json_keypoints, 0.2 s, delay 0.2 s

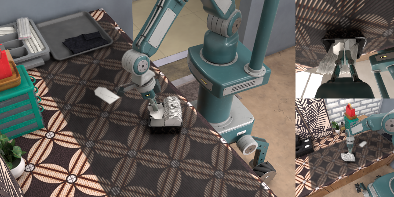R 439 250 80, -28 14 -95, -39 -92 -2, 3. Base. Camera 816 1067 955, -29 -67 -68, -92 40 0
{"arm": {"points": [472.9, 233.5, 194.3, 443.8, 260.5, 80.5, 434.9, 239.6, 80.1]}, "base": [0.0, 0.0, 0.000]}

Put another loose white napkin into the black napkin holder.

{"arm": {"points": [469.4, 236.4, 150.8, 440.8, 264.7, 37.0, 430.9, 241.5, 36.5]}, "base": [0.0, 0.1, 0.000]}
